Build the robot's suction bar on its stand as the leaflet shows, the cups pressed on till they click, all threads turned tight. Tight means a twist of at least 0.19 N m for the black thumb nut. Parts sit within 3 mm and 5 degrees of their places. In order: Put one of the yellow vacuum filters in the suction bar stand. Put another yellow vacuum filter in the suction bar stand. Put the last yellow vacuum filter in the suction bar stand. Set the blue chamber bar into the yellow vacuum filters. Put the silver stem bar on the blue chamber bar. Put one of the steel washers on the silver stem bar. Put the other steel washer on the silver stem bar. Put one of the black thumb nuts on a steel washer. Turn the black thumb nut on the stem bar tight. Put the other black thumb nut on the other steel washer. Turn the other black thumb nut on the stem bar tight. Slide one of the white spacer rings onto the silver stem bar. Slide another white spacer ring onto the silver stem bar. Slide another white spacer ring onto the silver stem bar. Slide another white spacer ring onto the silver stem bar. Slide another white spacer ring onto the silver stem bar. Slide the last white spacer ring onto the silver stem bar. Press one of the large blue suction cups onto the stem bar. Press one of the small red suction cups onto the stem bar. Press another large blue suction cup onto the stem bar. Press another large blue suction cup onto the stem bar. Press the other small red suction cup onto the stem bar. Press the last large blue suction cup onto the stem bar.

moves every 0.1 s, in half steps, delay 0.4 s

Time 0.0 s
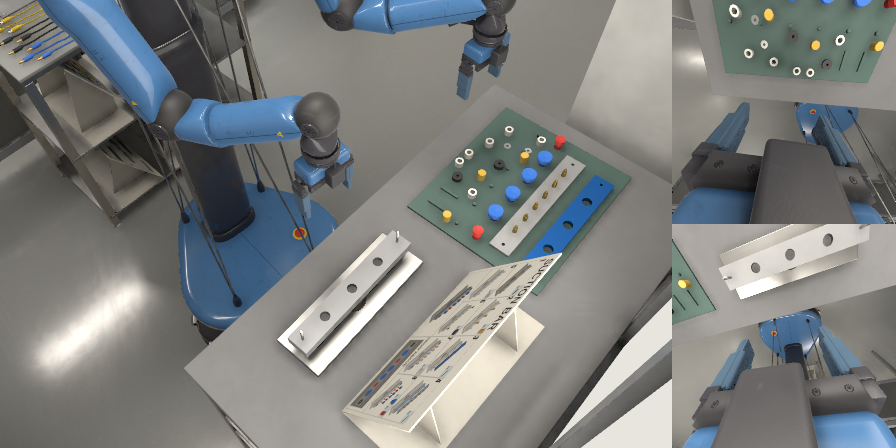C557 R482741416500600500426500432094e410708441 L565749500500600500426500432094e489709518

hold
B501502496
B502506484
B504511468
B507516454
B509521444
B510523436
B511524431
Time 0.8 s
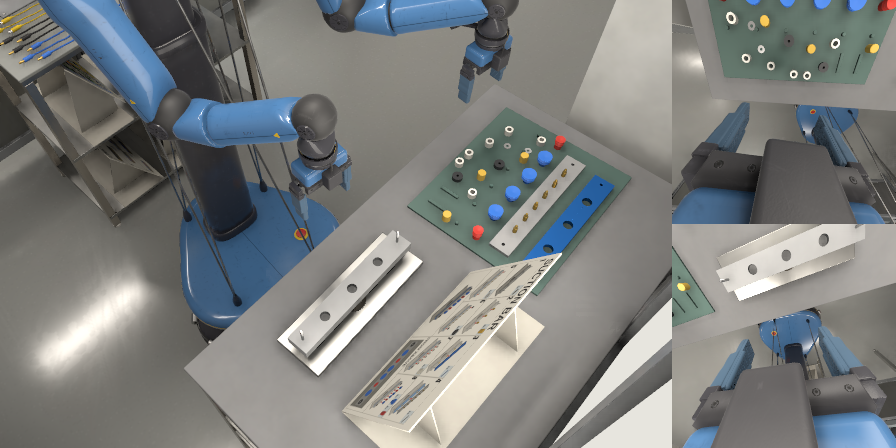C557 R479741413500600500423500436094e410708442 L567749493500600500423500436094e492709514

B511524431
B510523436
B509520443
B507516455
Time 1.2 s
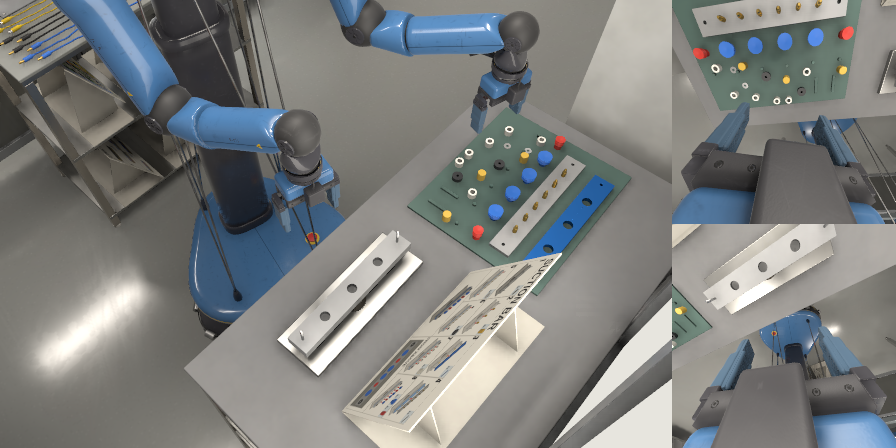C557 R472741404500600500412500452094e408708445 L573749466500600500412500452094e503709501

B505511469
B502505484
hold
R496498502
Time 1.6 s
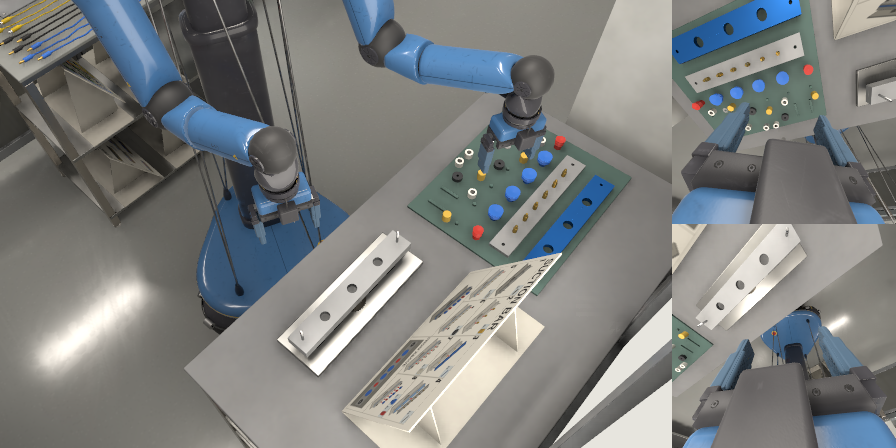C557 R464741397500600500406500466094e408708448 L574749442500600500406500466094e510709490

hold
hold
hold
R492502493 L492516502500500500460
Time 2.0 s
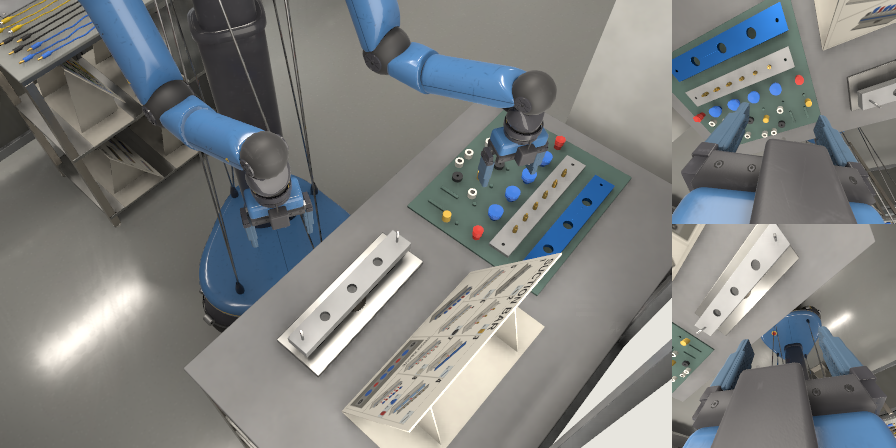C557 R462741396500600500405500470094e407708449 L573749436500600500405500470094e512709484

R478502485 L481532506500500500460
R456504474 L465548510500500500460
R437506464 L454562511
R423508460 L449570514
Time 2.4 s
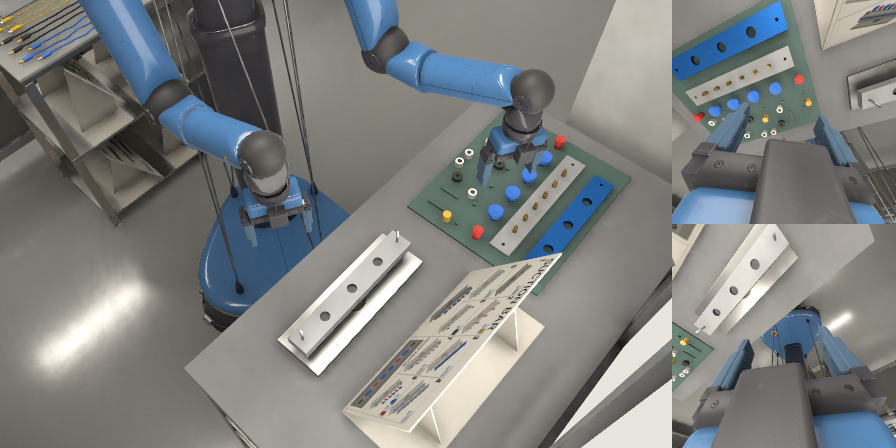C557 R461741396500600500405500470094e407708449 L573750436500600500405500470094e511709485

R420506457 L449574514500500500460
R419506460 L449574514500500500466
R418508463 L450574513
R416506466 L455574513
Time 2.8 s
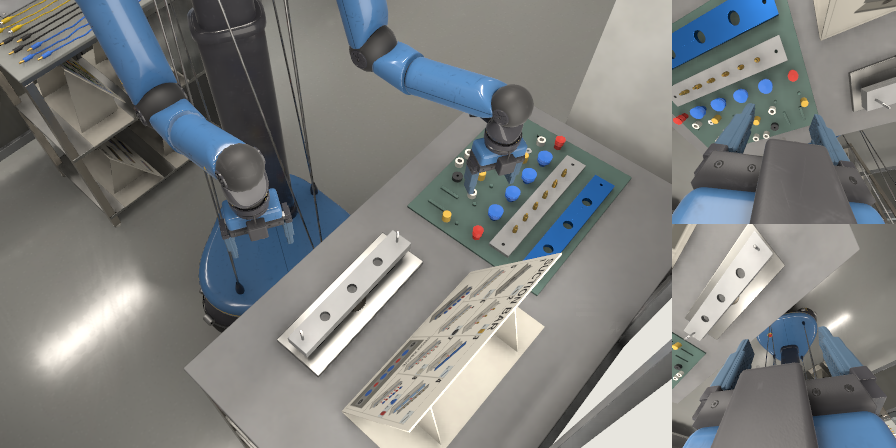C557 R448743388500600500405500470094e402709448 L563764439500600500405500470066e503712491

R413504470 L463568511
R413506474 L474550507
R412506477 L487534505
R412504480 L496516502
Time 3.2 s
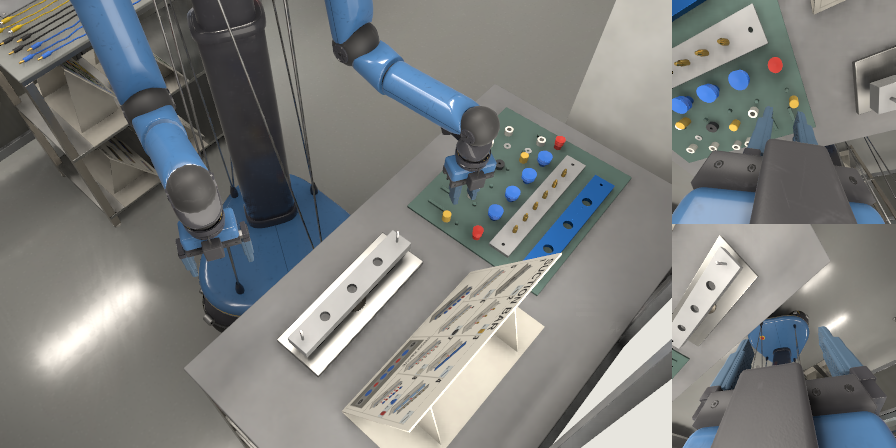C557 R433744381501600500405501470094e397710448 L554778442500600500405500470032e496713495

R411502483 L500504500
R410502485
R410502490
R410502494
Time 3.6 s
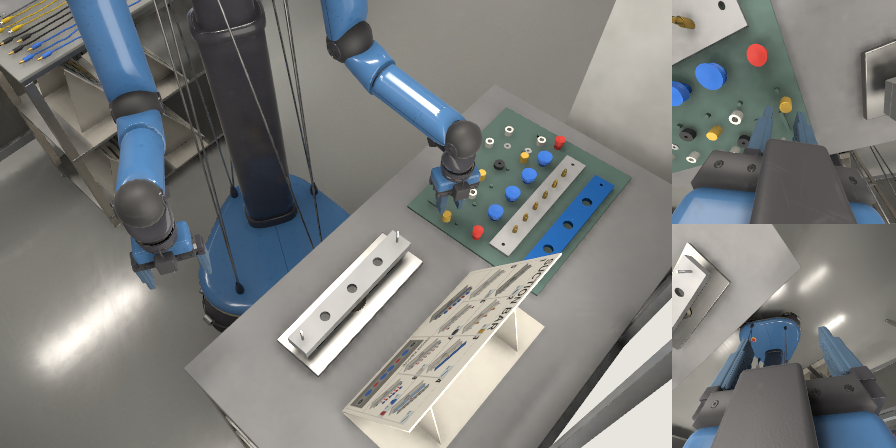C557 R411746375501600500405501470094e391711448 L549789443500600500405500470032e493714498

R409502497
R415502499
R423500501
R445500503
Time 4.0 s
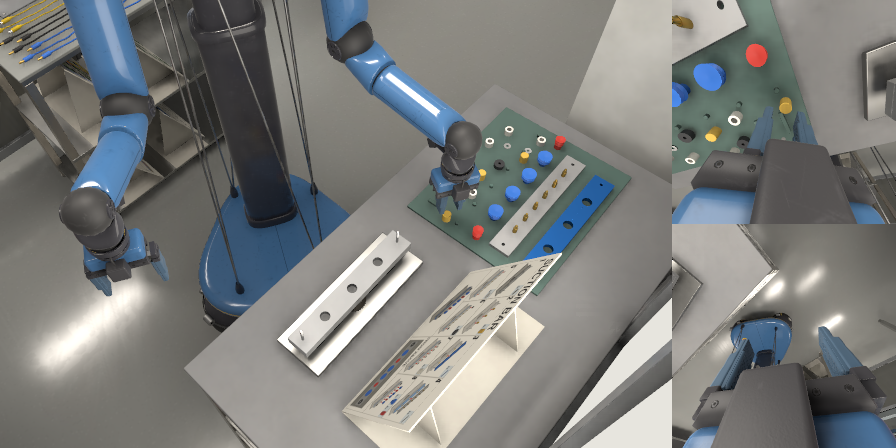C557 R391746372501600500405501470094e386711448 L549789443500600500405500470032e493714498

R465500503
R485500501
hold
hold
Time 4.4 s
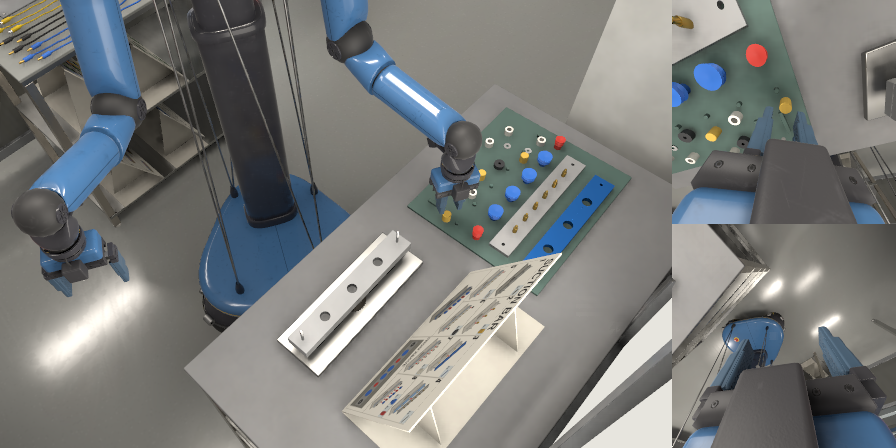C557 R375746372501600500405501470094e382711448 L549789443500600500405500470032e493714498

L499506498
L498512496
L500522496
L498530496
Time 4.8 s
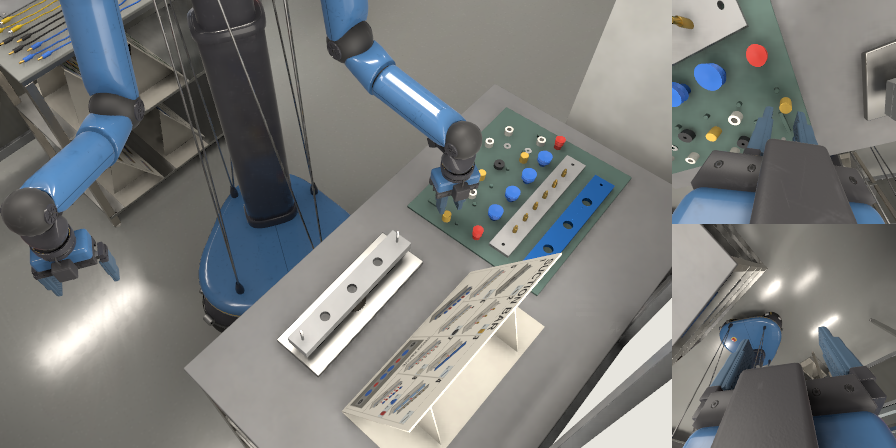C557 R373746372500600500405500470094e381711448 L549789443500600500405500470032e493714498

L499528498
L500520500
L500510500
hold
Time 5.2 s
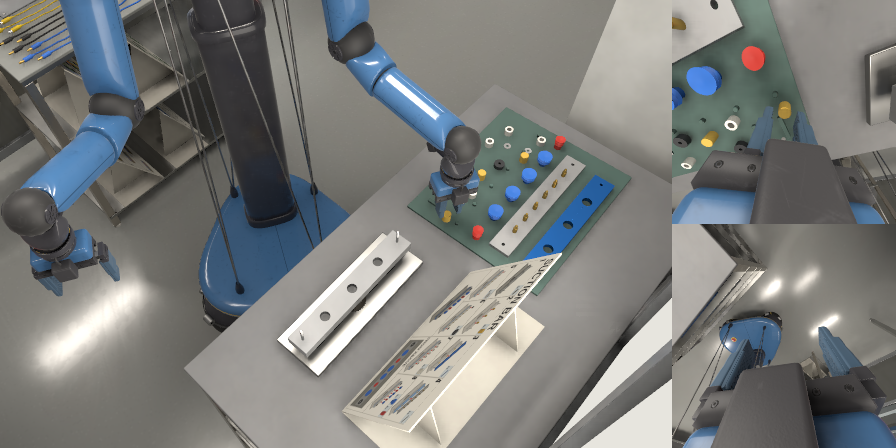C557 R373746372500600500405500470094e381711448 L549792442500600500405500470032e494713497

hold
L500498500500500500479
hold
hold
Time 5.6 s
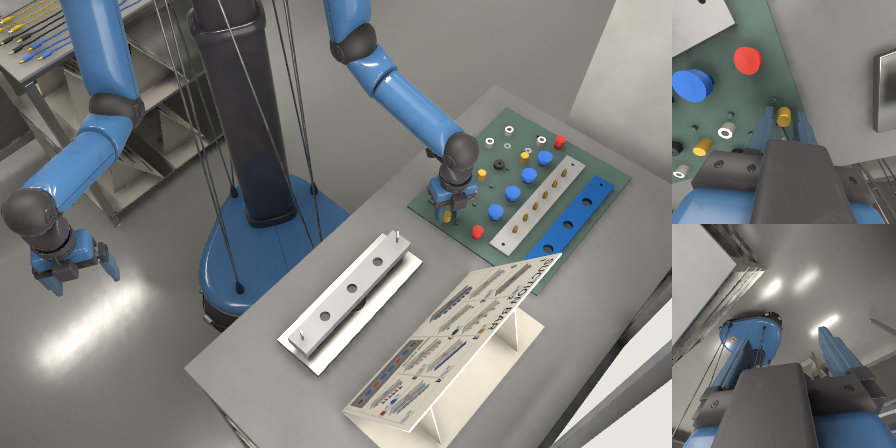C557 R373746372500600500405500470094e381711448 L549796442500600500405500470032e495713496

hold
L500500500
hold
hold
hold
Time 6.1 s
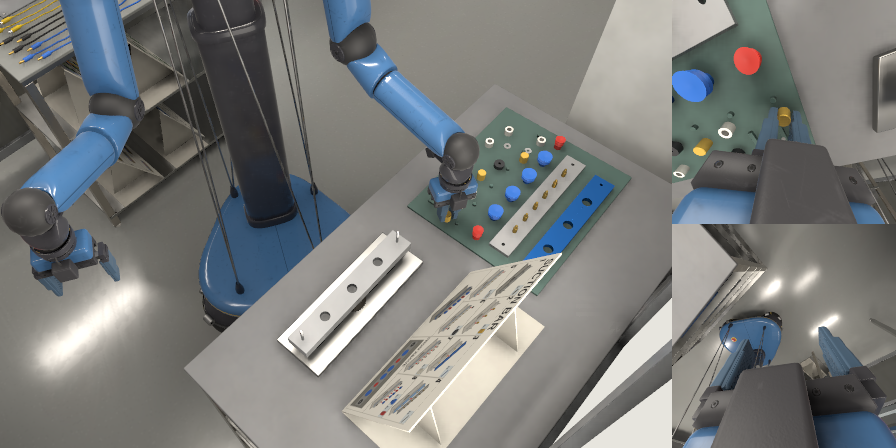C557 R373746372500600500405500470094e381711448 L549796442500600500405500470018e495713496

L500482500
L499462498
L492442490500502500500
L484430479500504500500
L472436456500514500500
L458450436501526502500
L455468429501528502500
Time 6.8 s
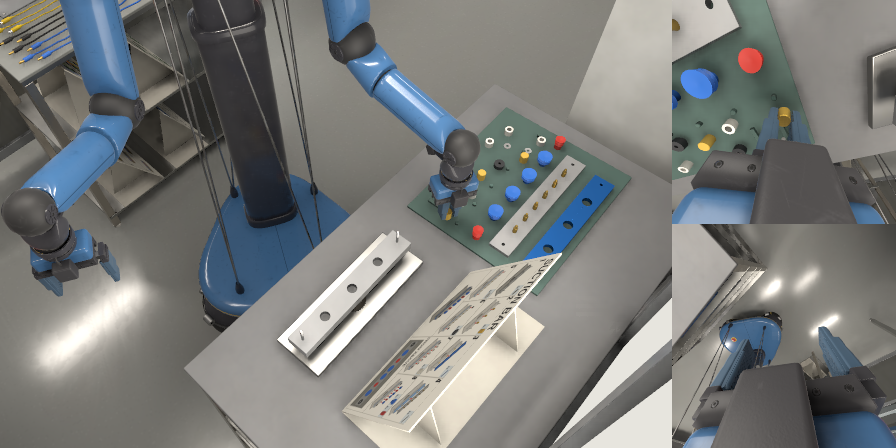C557 R373746372500600500405500470094e381711448 L549792442500600500405500470018e494713497

L459484433501524502500
L469494451498518501500
L481496469498512501500
R499498503 L483498477498508501500
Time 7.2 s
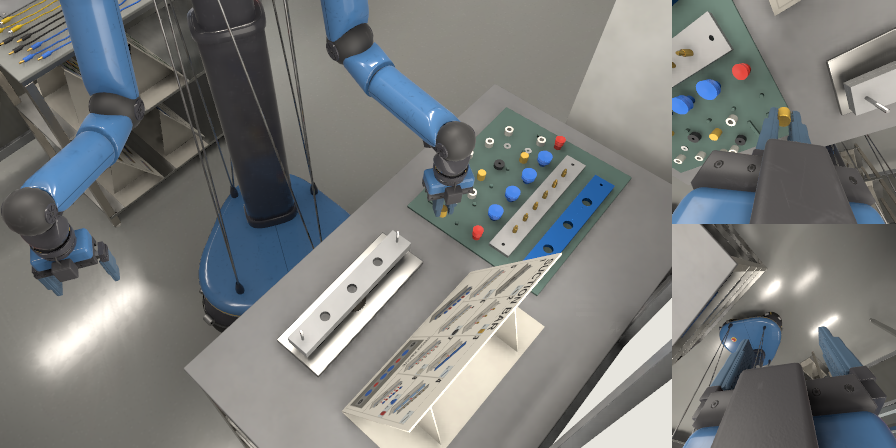C557 R373746372500600500405500470094e381711448 L542778431500600500401500483018e494713494

L479498470500510500500
L465500453500518500500
L451500436500526500500
L438500424500530500500
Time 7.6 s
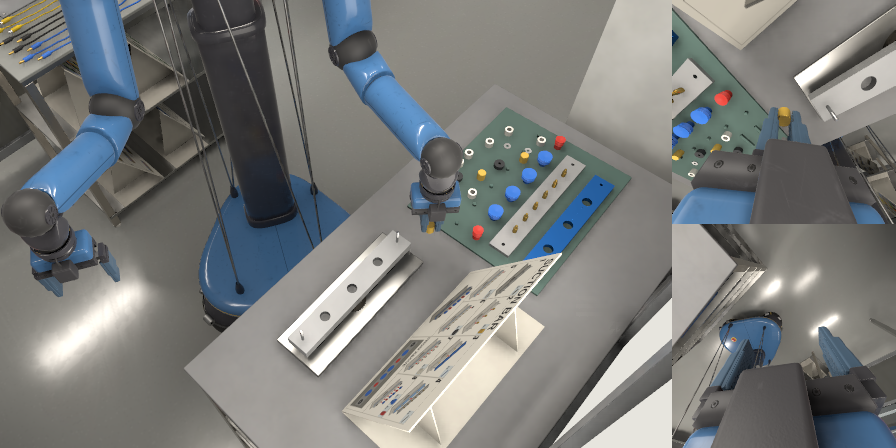C557 R373746372500600500405500470094e381711448 L536776421500600500400500495018e495713490

L432500421498530501500
L427498424498530501500
L421498431500532500500
L419498435500532500500
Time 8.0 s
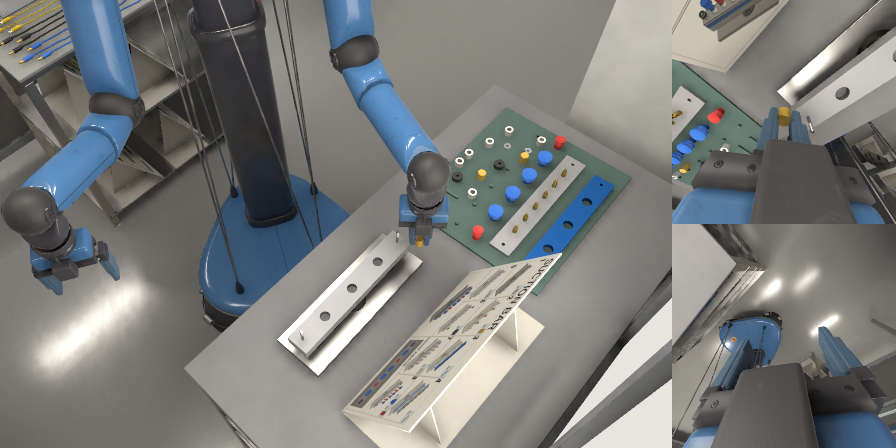C557 R373746373500600500405500470094e381711448 L528777412500600500400500508018e496711484

L415498437499532503500
L415498440499532503500
L414500442498532501500
L418504447500530500500
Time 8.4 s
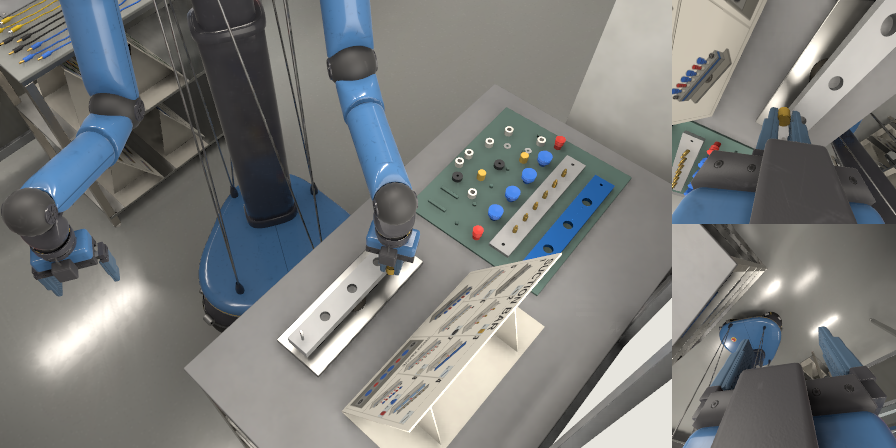C557 R373746372500600500405500470094e381711448 L510777393501600501406500534018e493707469

L428508452500526500500
L450510466498516501500
L473512483498508501500
L490508494
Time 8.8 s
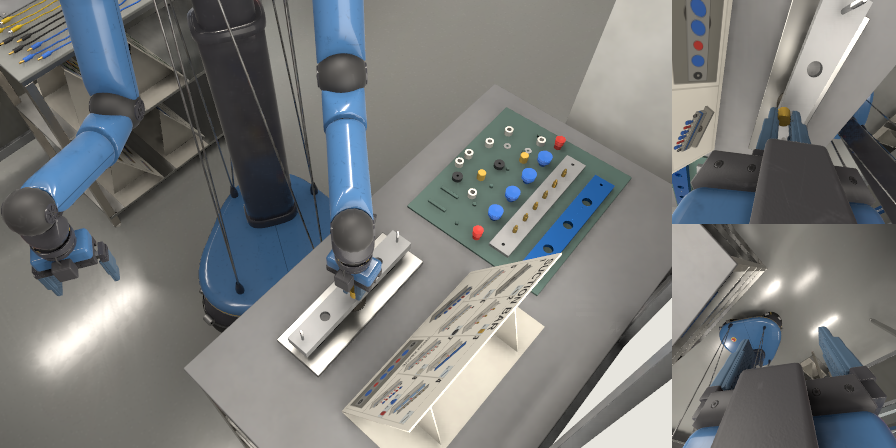C557 R373746372500600500405500470094e381711448 L494777382500600500416500554018e489703460

hold
hold
hold
L500500500
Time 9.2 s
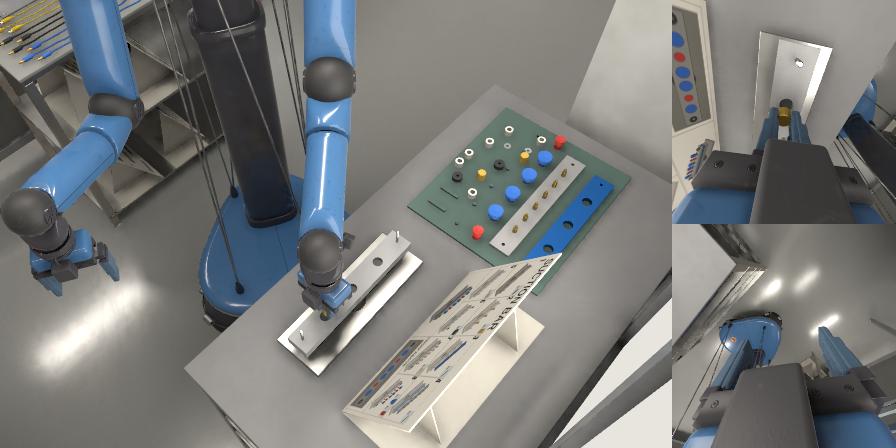C557 R373746372500600500405500470094e381711448 L482779374500600500424500565018e485696450

L497504499
L495506498
L495508498
L499508498
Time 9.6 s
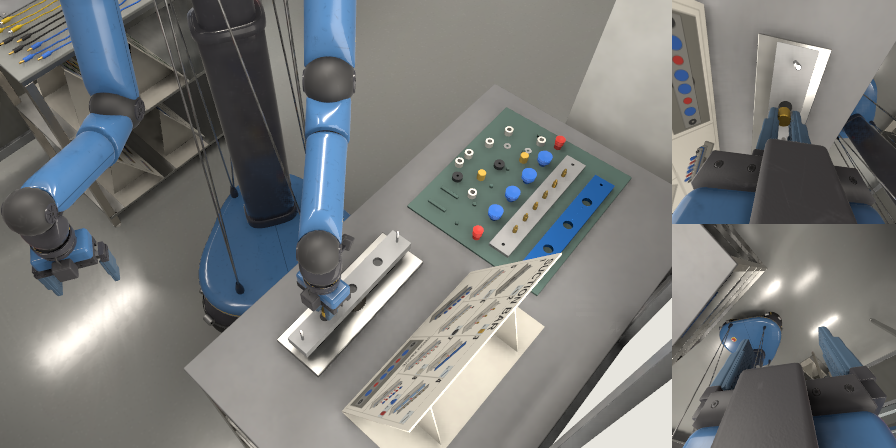C557 R373746372500600500405500470094e381711448 L482779374500600500424500565018e485696450

L500508500
L500508500
L501510502
L500510500
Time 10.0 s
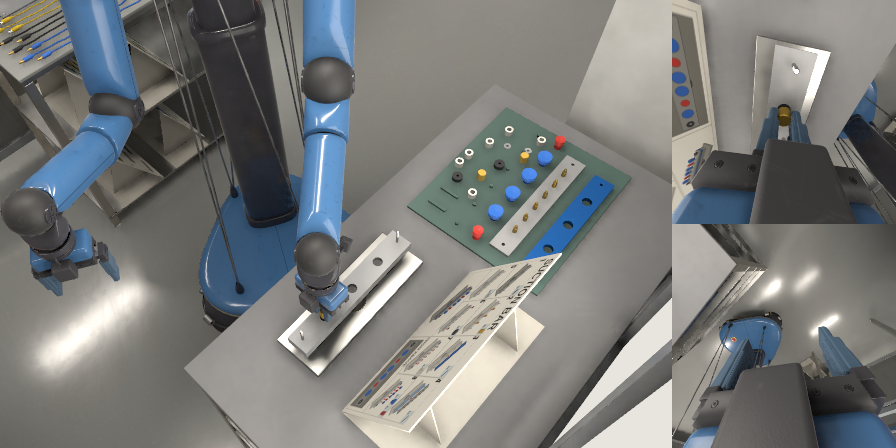C557 R373746372500600500405500470094e381711448 L481781374500600500424500565018e484696449

L500508500
L500508500
L501510502
L501510502
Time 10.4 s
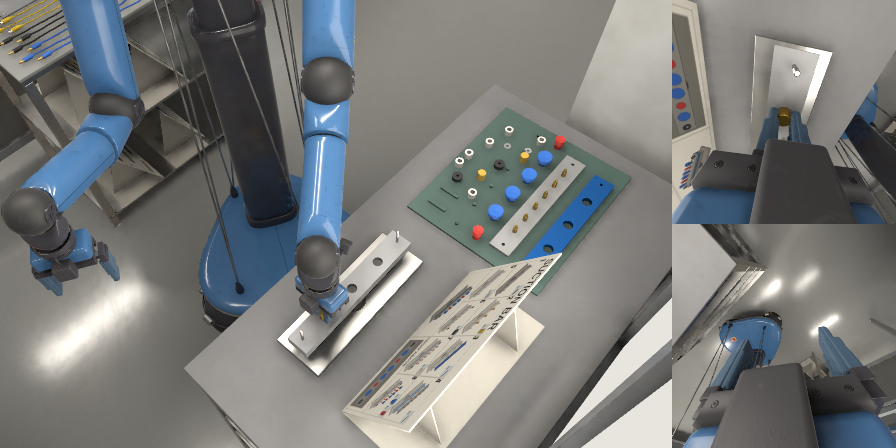C557 R373746372500600500405500470094e381711448 L481783374500600500424500565018e484695448

L500500500
hold
L500500500
hold
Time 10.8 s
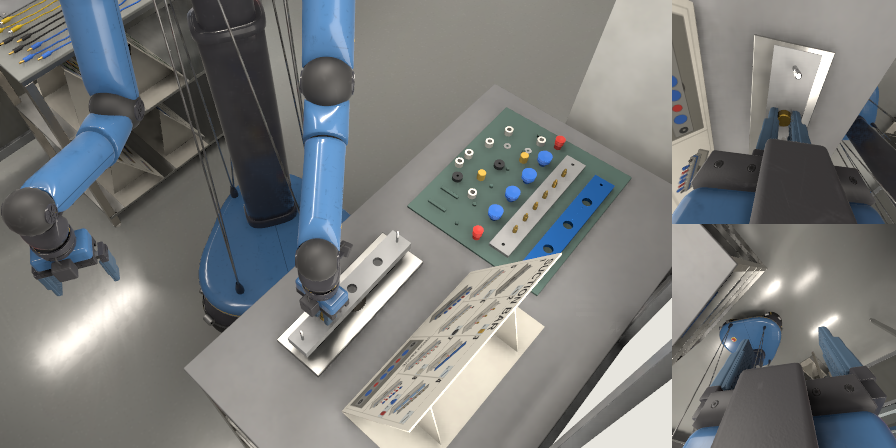C557 R373746373500600500405500470094e381711448 L481785373500600500424500565018e484693446

hold
hold
L500500500500500500514
L500500500
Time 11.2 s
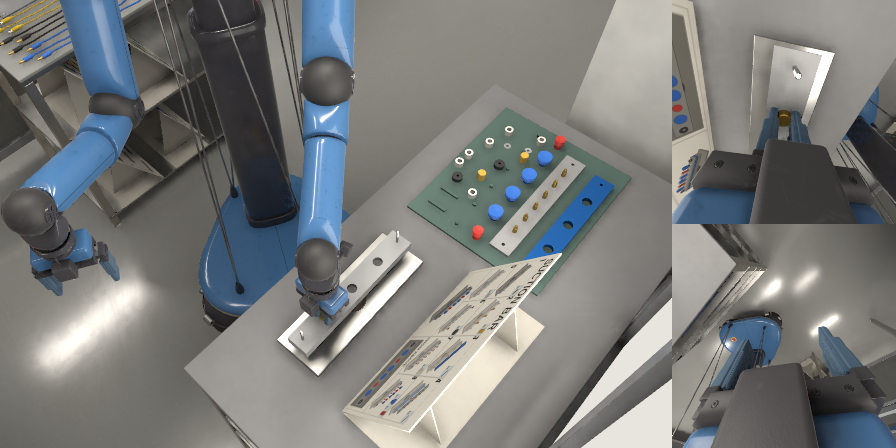C557 R373746372500600500405500470094e381711448 L481785373500600500424500565018e484694447

hold
hold
L500494500
L501482502
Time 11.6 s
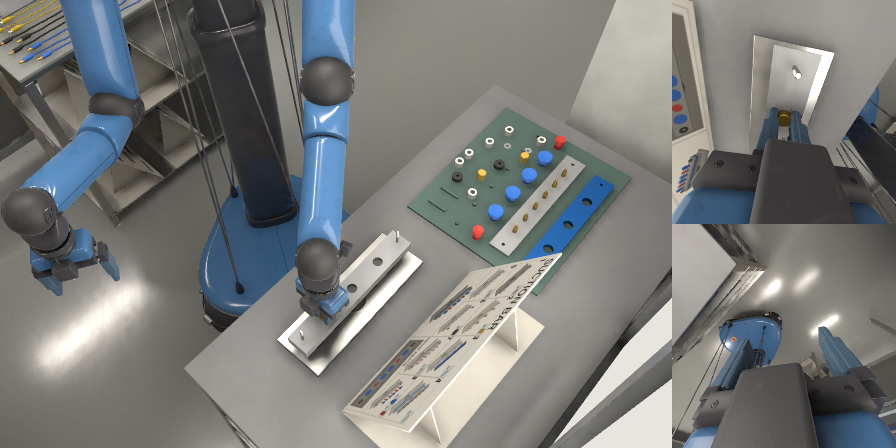C557 R373746373500600500405500470094e381711448 L481785373500600500424500565019e484694446

L506474506
L523478517
L536486524
L536494524
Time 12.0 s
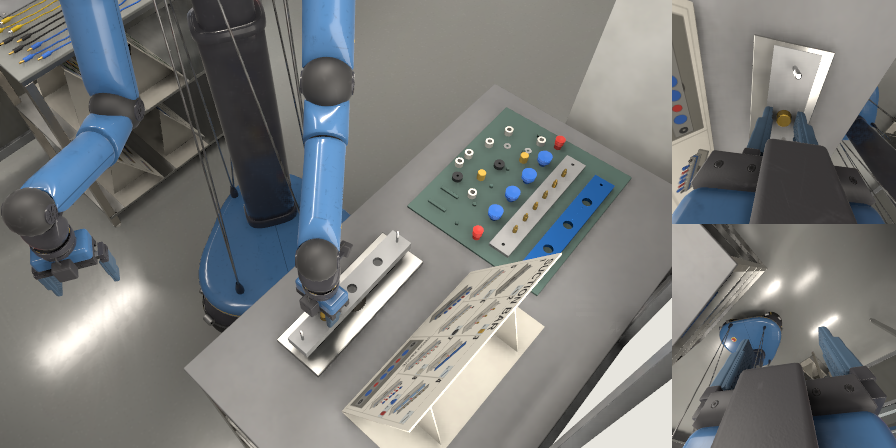C557 R373746372500600500405500470094e381711448 L481784373500600500424500565032e484694447

L532498521
L527500520
L529500520
L545500532
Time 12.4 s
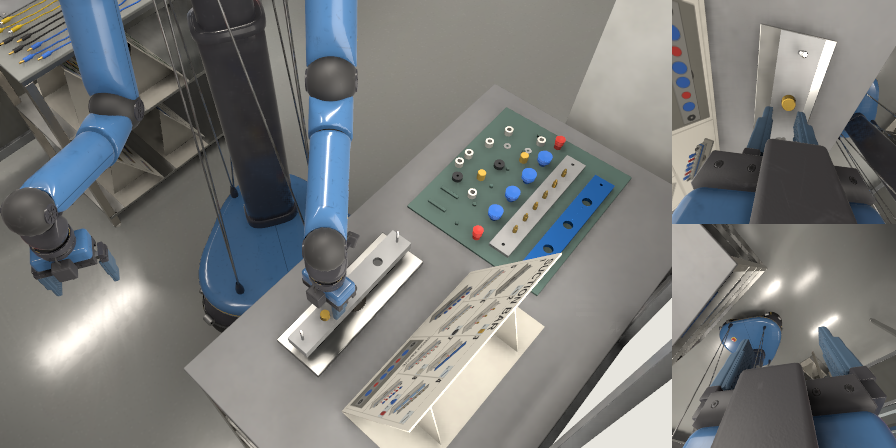C557 R373746372500600500405500470094e381711448 L486780377500600500424500565032e487700455

L564500547
L576500564
L579500571
L579500573
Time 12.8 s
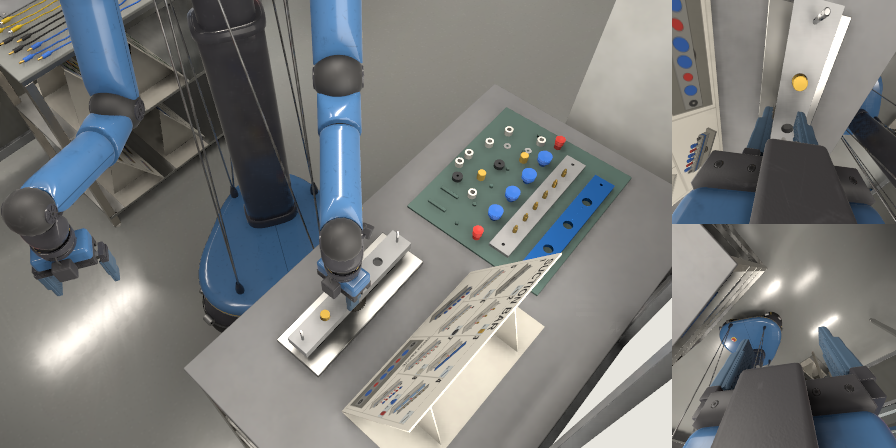C557 R373746372500600500405500470094e381711448 L492780381500600500424500565032e489702459

L578500576
L576500577
L574500578
L571500580
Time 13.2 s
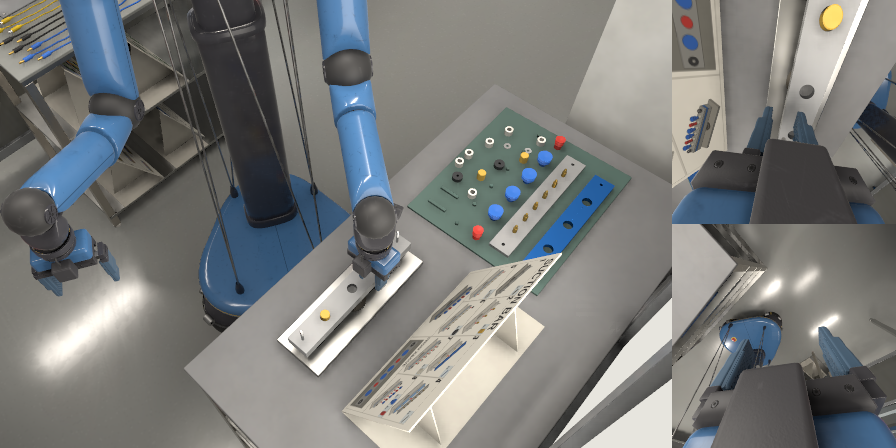C557 R373746372500600500405500470094e381711448 L507780393500600500424500565032e493708471

L569500581
L568500583
L568502586
L565502585
